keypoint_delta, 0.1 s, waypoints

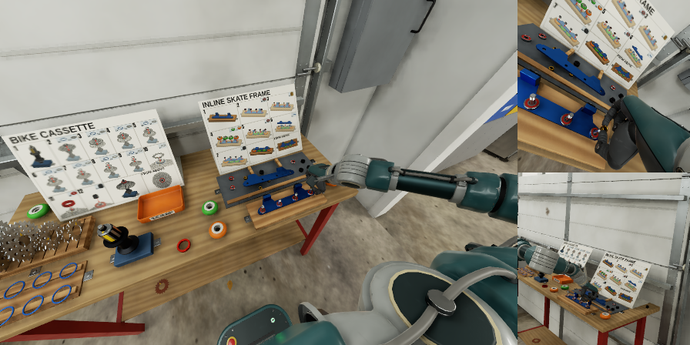R 197 515 387, 1 100 0, -27 0 96, 2, tips 18 34 106, 19 57 108, 7 45 64, -10 42 58, -22 41 52. Base. Head -23 48. Camera 567, 0 74 67, 100 0 0

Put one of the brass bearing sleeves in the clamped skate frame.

R500524499499499505502499497t500503499i500496498m500500500r500500500l500500500 B500500500 E501500
